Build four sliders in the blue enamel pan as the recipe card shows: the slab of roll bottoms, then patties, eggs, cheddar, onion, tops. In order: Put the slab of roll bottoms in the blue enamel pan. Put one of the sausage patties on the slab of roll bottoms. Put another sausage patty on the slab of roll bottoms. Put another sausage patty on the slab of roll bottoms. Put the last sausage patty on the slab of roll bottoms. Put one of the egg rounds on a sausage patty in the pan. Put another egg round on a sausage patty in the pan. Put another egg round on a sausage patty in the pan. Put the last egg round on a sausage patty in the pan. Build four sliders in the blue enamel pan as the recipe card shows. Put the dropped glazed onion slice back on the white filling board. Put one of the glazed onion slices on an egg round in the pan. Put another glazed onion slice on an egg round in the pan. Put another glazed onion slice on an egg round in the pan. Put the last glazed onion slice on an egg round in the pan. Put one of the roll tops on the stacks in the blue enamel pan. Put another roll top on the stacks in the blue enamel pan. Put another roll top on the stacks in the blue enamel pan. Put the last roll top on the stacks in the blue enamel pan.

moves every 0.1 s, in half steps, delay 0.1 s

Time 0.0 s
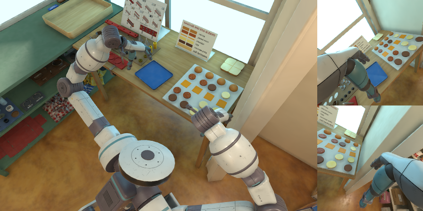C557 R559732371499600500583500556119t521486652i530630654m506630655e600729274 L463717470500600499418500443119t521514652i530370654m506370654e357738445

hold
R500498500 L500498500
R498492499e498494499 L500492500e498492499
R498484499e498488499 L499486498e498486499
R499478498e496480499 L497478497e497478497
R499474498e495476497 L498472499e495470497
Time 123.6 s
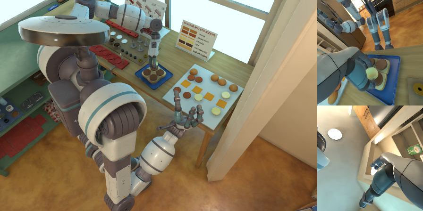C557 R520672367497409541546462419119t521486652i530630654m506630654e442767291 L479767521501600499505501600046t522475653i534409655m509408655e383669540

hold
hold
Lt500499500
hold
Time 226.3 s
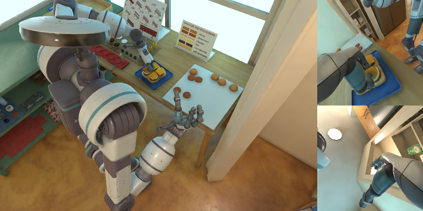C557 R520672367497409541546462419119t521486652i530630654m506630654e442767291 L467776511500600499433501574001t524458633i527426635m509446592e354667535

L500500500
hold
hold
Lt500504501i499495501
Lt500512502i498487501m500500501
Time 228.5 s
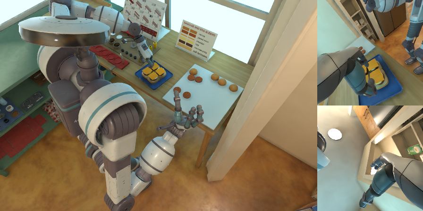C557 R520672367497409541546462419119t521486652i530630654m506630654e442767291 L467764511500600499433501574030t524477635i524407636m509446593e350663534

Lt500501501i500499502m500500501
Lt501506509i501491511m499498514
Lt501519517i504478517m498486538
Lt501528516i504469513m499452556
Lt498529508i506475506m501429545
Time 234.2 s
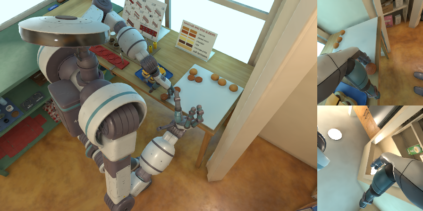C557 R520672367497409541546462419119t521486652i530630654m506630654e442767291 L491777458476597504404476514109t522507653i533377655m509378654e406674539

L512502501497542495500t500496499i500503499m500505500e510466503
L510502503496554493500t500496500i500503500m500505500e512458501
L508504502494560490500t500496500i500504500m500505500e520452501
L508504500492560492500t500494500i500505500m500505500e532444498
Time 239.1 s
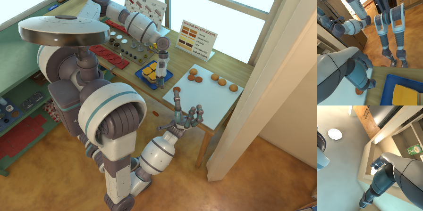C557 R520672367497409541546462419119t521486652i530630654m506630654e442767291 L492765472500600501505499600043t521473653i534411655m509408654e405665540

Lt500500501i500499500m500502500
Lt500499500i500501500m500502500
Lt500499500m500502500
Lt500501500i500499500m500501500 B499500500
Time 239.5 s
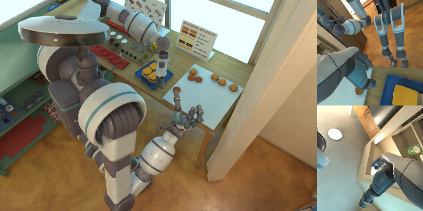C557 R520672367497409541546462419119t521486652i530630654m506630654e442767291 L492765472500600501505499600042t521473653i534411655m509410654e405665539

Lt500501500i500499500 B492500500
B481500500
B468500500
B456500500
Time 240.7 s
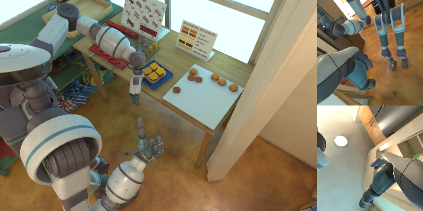C557 R480672333497409541546462419119t521486652i530630654m506630654e403767258 L452765438500600501505499600042t521473653i534411655m509410654e365665506

B472500499
B485500500
hold
hold
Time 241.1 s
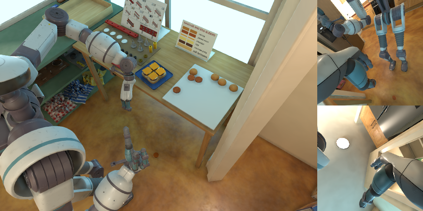C557 R470672324497409541546462419119t521486652i530630654m506630654e393767250 L442765430500600501505499600042t521473653i534411655m509410654e355665498

hold
hold
hold
hold
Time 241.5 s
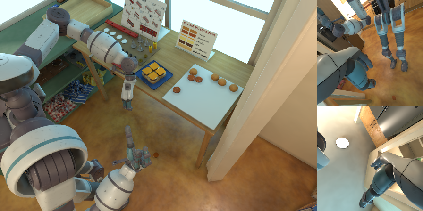C557 R472672326497409541546462419119t521486652i530630654m506630654e393767250 L443765431500600501505499600042t521473653i533411655m509410654e356665498

hold
hold
hold
hold
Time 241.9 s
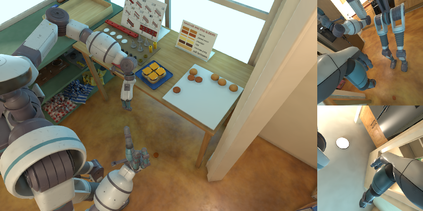C557 R471672325497409541546462419119t521486652i530630654m506630654e393767250 L443765430500600501505499600042t521473653i534411655m509410654e356665498

R498502499 L498502499
R500508500 L499510498e493528502
R502516501499500502500e502506492 L499518498499500502500e488554505
R503524503e503512488 L496528499e487570509
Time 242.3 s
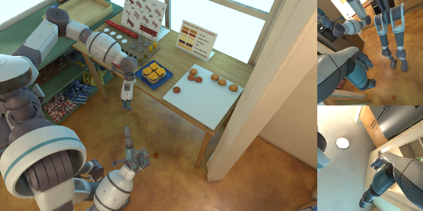C557 R471673325497409541546462419119t521486652i530630654m506630654e393767250 L443766430500600501505499600042t521473653i533411655m509410654e355667498

R501526502e504518491 L499528502e487570511
R500532500500500500500e502524492 L499534502500500500500e489576511
R500538500e502530492 L500540500e491580512
R500544500500500500500e502532492 L498546499e491584510
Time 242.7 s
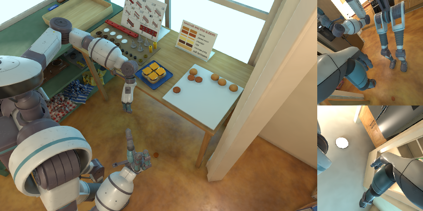C557 R471679325498409542546462420119t521486652i530630654m506630654e393771247 L442773430499600500505500600042t521473653i533411655m509410654e353683500

R500548500e502532492 L500548500500500500500e490584508
R500546500e502534494 L500546500e492578506
R500542500e503536497 L500542500e495570505
R500538500e503536497 L502536501e495564505
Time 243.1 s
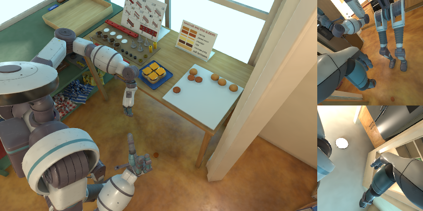C557 R471689325499409542546462420119t521486652i530630654m506630654e394777246 L442783430498600500506500600042t521473653i533411655m509410654e351701502

R500538500e505536495 L500536500e495562505
R500540500e511536490 L500538500e495560505
R500544500e511534489 L500542500e497562503
R502542501e509534490 L502538501e497558503
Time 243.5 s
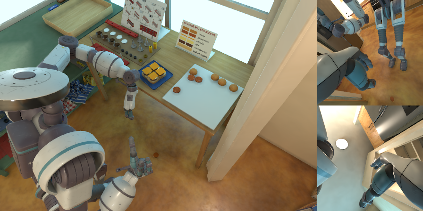C557 R471698325499409542546462420119t521486652i530630654m506630654e395785245 L442791430499600500505500600042t521473653i533411655m509410654e350714503

R502542501498500501500e504532491 L502536501e498554501
R501546502497500503500e498532491 L500538500e496556501
R503554503497500503500e494532492 L500542500e496560501
R503552503497500503500e493530494 L499540502e496558499
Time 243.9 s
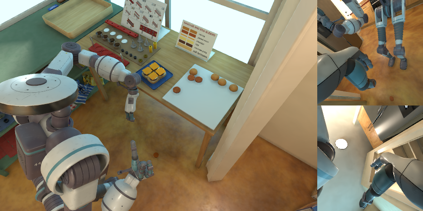C557 R472708326500410543546462420119t521486652i530630654m506630654e396792242 L442800430499600500505500600042t521473653i533411655m509410654e349727503

R503548503497500503500e491528494 L501538502e496554499
R501540502497500503500e493528494 L502534501e498548501
R501546502497500503500e493528494 L500540500e498550499
R501544502497500503500e493528494 L500538500e496550499
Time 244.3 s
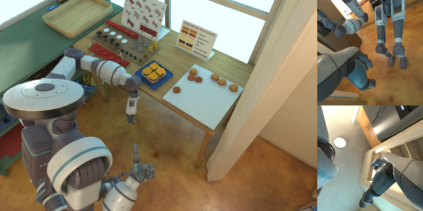C557 R472718326502411545547461421119t521486652i530630654m506630654e394798241 L442808430499600500506500600042t521473653i533411655m509410654e349738503

R503544503497500503500e495528495 L500536500501500498500e496550499
R504542501497500503500e495530495 L500538500e498550499
R504548501497500503500e495530495 L500544500e498554499
R503548503497500503500e495530497 L500544500e501554498
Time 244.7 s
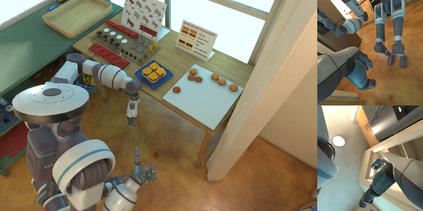C557 R473728327504412547548461422119t521486652i530630654m506630654e393804240 L442816430499600500506500600042t521473653i533411655m509410654e348749503

R503546503e495530497 L500540500e501552498
R501542502497500503500e497530497 L502538501e500550500
R503546503e495532497 L500542500e500554500
R503548503497500503500e497532497 L499542502e500556500
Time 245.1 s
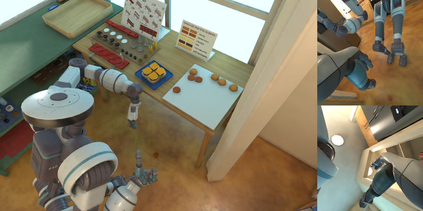C557 R474738327506413549549460423119t521486652i530630654m506630654e392811239 L442825430499600500506500600042t521473653i533411655m509410654e348760503

R505550503497500503500e497532497 L499544502e500556500
R505550503497500503500e497532497 L500546500e501558498
R505550505497500503500e498532499 L500546500e501558498
R505550505e498532499 L500544500502500501500e500556500
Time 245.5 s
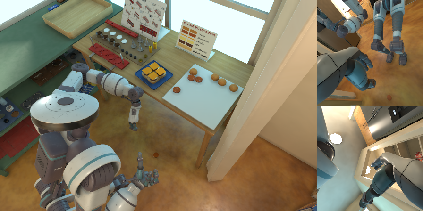C557 R475748328508414551550460423119t521486652i530630654m506630654e391818238 L442834430500600500506500600042t521473653i533411655m509410654e347772502

R503546503499500504500e498530499 L502538501e502552501
R505546503497500503500e499530498 L500538500e502552501
R505550505497500503500e499532498 L500542500e500556500
R505550505497500503500e500534500 L500542500e500556500
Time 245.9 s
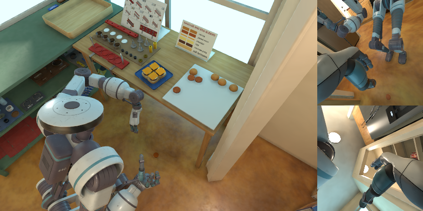C557 R476758329510415552551460424119t521486652i530630654m506630654e391824238 L442843430499600501506499600042t521473653i533411655m509410654e348784502

R507554506497500503500e498534499 L500544500e500558500
R507552504497500503500e500534500 L500542500e500556500
R507552504497500503500e501532498 L500542500e500556500
R505550505497500503500e501532498 L502538501e500556500
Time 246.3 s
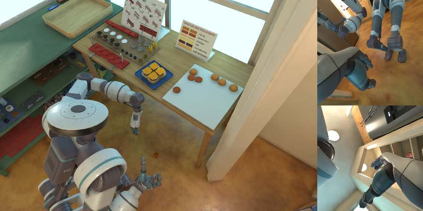C557 R477770330513417554552459425119t521486652i530630654m506630654e390831238 L442852430499600501506499600042t521473653i533411655m509410654e347796502

R507552506497500503500e500532500 L502540501e500558500
R507550506497500503500e500534500 L500538500e500558500
R505544505e500534500 L500532500e501556502
R503534503499500502500e500534500 L500526500e503554503
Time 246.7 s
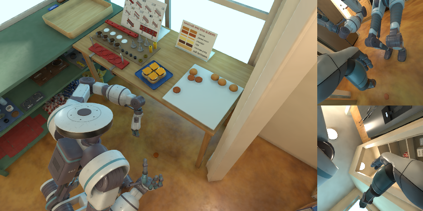C557 R479781331515418556553459426119t521486652i530630654m506630654e390838238 L443861430499600501505499600042t521473653i533411655m509410654e348809502

R503526503499500502500e500524500 L500520500e502544501
R503518503e500512500 L500512500e499534498
Re500504500 Le497518495
R500504500
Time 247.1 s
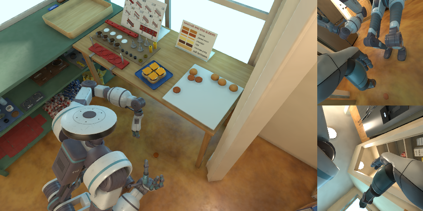C557 R479787332516419556554459426119t521486652i530630654m506630654e391844238 L443865430500600501505499600042t521473653i533411655m509410654e348819502

hold
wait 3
L500502500t500502501i500497501m500502499
Lt500511502i498488502m498516490
L500502500501500498500t500525502i495476502m498527471
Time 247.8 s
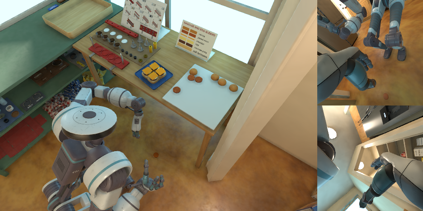C557 R479787332516419556554459426119t521486652i530630654m506630654e391844238 L443865430499600501506499600043t521474653i534410655m509411654e348819502

Lt500530500i493468499m499532452
Lt500528497i493472496m501518453
Lt500517496i493485496m501508473
Lt500509498i495495498m501501487
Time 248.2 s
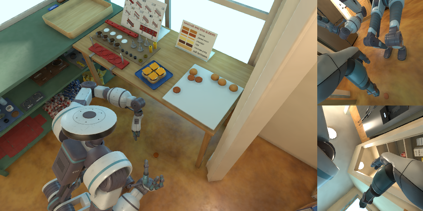C557 R479787332516419556554459426119t521486652i530630654m506630654e391844238 L443865430500600501505499600078t521508654i526374654m508445601e347819502

Lt500504499m500500495
Li499497499
L502506501500498500500t500499501i499500500
L504520501498492499500t500499500
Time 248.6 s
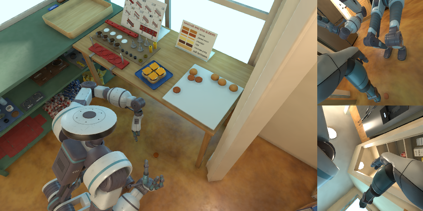C557 R479787332516419556554459426119t521486652i530630654m506630654e391844238 L443865430500600501506499600085t521514652i522371653m508446594e347819502

L510538501496486499500t500496501i500503501
L516562502497478497500
L520580501495472497500t500491502i500507502m500500498
L522590502493468494500t500497501i500502501m500500499
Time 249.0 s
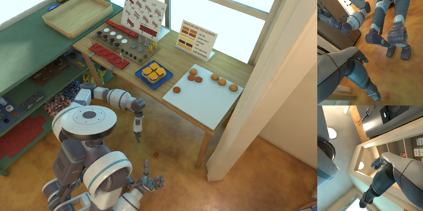C557 R479787332516419556554459426119t521486652i530630654m506630654e391844238 L445873431501600499496501600081t521511652i521373654m508445593e345822500

L524594504493466494500t500496500i500504500
L524596504493466494500i500504500e469530475
L524598502493466494500t500496500i500506500e472530474
L524598502496464493500t501493499i500505498
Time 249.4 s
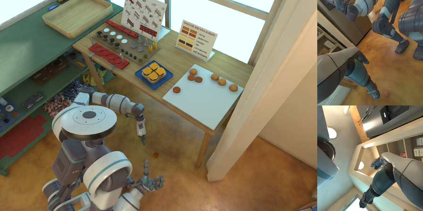C557 R479787332516419556554459426119t521486652i530630654m506630654e391844238 L450893431504600494472506596071t521506654i522382656m508446592e339829494

L522596502496464493500t500493499i500502498
L522596502494466492500t500491499
L524596502494466492500t500490500i500503499
L524598504493464494500t500495500i500507500
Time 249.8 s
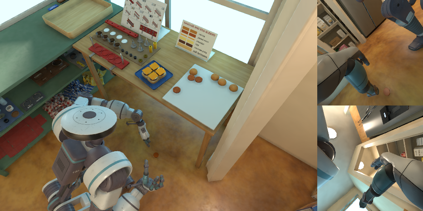C557 R479787332516419556554459426119t521486652i530630654m506630654e391844238 L456916431509599491447513584058t521495653i522388655m508446592e334839485

L524598504495464495500t500495500i500506500
L524598502496464493500t500496499i500506497e493544455
L522596502496464493500t500494495i500505495
L522598504496464493500t501492489i500505492
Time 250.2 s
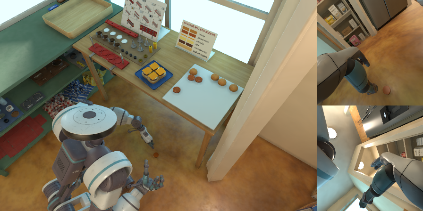C557 R479787332516419556554459426119t521486652i530630654m506630654e391844238 L461934431514598489430518569048t521489653i522396654m508446592e333846478

L522596502496466493500t501494489i501506489
L520596503495466495500t502495488i502506488
L517594505497472495500t502495490
L513592506499484496500t501495492i501504493
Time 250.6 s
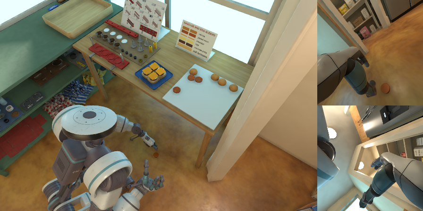C557 R479787332516419556554459426119t521486652i530630654m506630654e391844238 L466955432520597489415523548035t523480641i523405642m508446592e334857466

L513588507t500496498i500502501
L511586507t499501501i500500499
L507576504i500500499
L505558505t500498501i501504497m500500498
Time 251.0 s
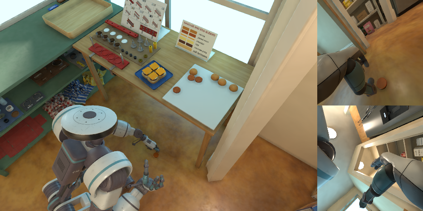C557 R479787332516419556554459426119t521486652i530630654m506630654e391844238 L469974433523597489413525542028t524475635i524407638m508446592e341864457

L503536505t500500499i500500499m500500501
L501516502t500499499i500501500m500500501
Lt501500498i500499500
hold
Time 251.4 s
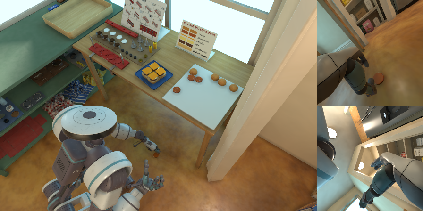C557 R479787332516419556554459426119t521486652i530630654m506630654e391844238 L469983434523597489413525542028t524476635i524409635m508446593e345869450

hold
L502518499
L505534497
L505544495499500502500e530516473
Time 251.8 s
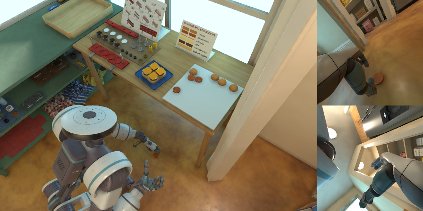C557 R479787332516419556554459426119t521486652i530630654m506630654e391844238 L470985433523597489413525542028t525475634i525409635m508445593e347871447

L504544499e531514475
L500542500
L499534498
L500518500
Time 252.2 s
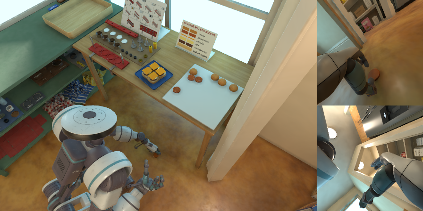C557 R479787332516419556554459426119t521486652i530630654m506630654e391844238 L470993433522597489413525542028t525475634i525409635m508445593e352873443

hold
hold
L500500500
L500502500
L500506500
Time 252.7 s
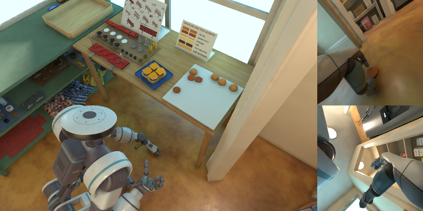C557 R479787332516419556554459426119t521486652i530630654m506630654e391844238 L470995433522597490413524542028t525475634i525409635m508445593e354874441

L500510500
L500510500
L500510500
L498512499
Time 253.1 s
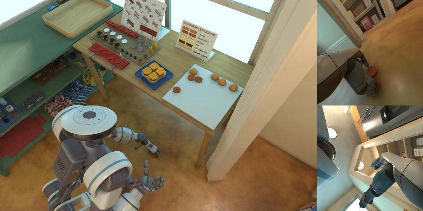C557 R479787332516419556554459426119t521486652i530630654m506630654e391844238 L470997433522597489413524542028t525475634i525409635m508445593e355874439

L500500500
hold
Lt499501500
hold
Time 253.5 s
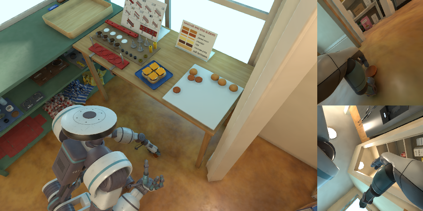C557 R479787332516419556554459426119t521486652i530630654m506630654e391844238 L470997433521597490413524542028t525475633i525409635m508445593e356874439

hold
hold
L499500498501500502500
L497500495503500505500
L499500496502500507500
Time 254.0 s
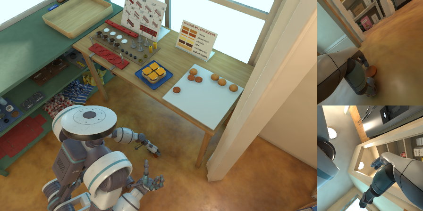C557 R479787332516419556554459426119t521486652i530630654m506630654e391844238 L470997432521597490412523542028t524475633i525409635m508445593e355874440

L503502497502500507500
Lt501500500
hold
hold
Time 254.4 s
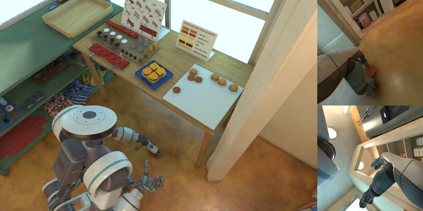C557 R479787332516419556554459426119t521486652i530630654m506630654e391844238 L470998432517598492412519543028t524476633i525409635m508445593e356873443

hold
L501502498
L501504498
hold
L500504500
hold
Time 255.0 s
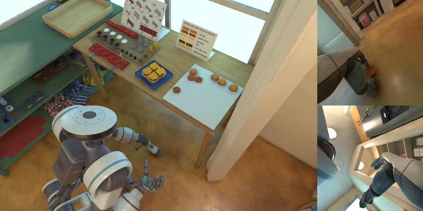C557 R479787332516419556554459426119t521486652i530630654m506630654e391844238 L470998432517598492411518543028t524475633i525409635m508445593e357873442

hold
L501502498500500500500
Lt499500501
hold
hold
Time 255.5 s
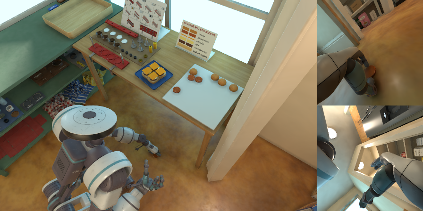C557 R479787332516419556554459426119t521486652i530630654m506630654e391844238 L470998432516598492411518543028t524475633i525409635m508445593e357873443

L502504501500500500500
L504502499t500500501
L505502497501500502500
L507502498501500502500
L505502497501500502500
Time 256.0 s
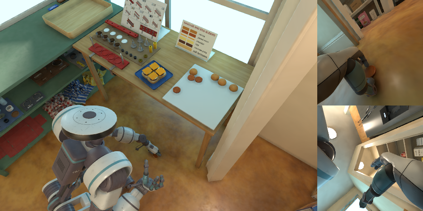C557 R479787332516419556554459426119t521486652i530630654m506630654e391844238 L470998432515599493411516543028t524475634i525409635m508445593e357873444

L502502499501500502500
hold
hold
L500500500500500500500
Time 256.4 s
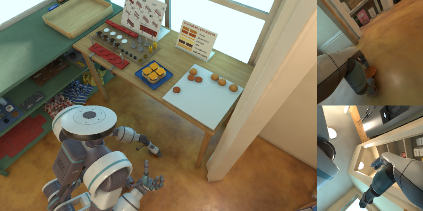C557 R479787332516419556554459426119t521486652i530630654m506630654e391844238 L471998432513599494411514543028t524475634i525409635m508445593e358872445

hold
hold
L500502500t500500499
L500502500501500502500
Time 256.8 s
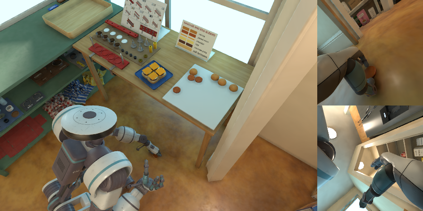C557 R479787332516419556554459426119t521486652i530630654m506630654e391844238 L471998432513599494411514543028t524475634i525409635m508445593e358872446

L500504500
L502504501501500502500
L501502498501500504500
L500502500
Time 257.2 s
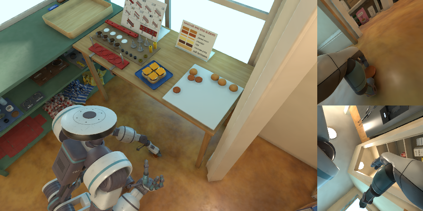C557 R479787332516419556554459426119t521486652i530630654m506630654e391844238 L471998432511599495410512543028t524475633i525409635m508445593e359872446

Lt500499500i500502500
L501502498m500500499
L503504497t500497500i500503499m501500496
L503504497501500498500t501496500i501504499
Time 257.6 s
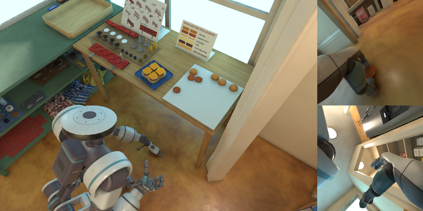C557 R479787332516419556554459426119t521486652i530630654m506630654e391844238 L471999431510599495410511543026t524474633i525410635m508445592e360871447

L502502499m500500496
L505502497t500496500i500503500m500500496
L505502497498500499500t500496500i500503500m500500496
L505502497t500495499m500500496
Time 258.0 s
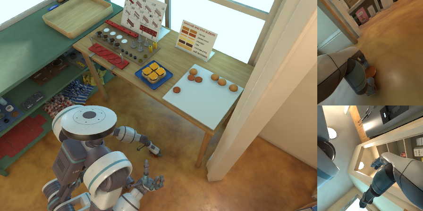C557 R479787332516419556554459426119t521486652i530630654m506630654e391844238 L472998431511599495410512543024t524473633i525412634m509445587e360872446

Li500503499m500500496
Lm500500496
Lm500500496
Li500503500m500500497
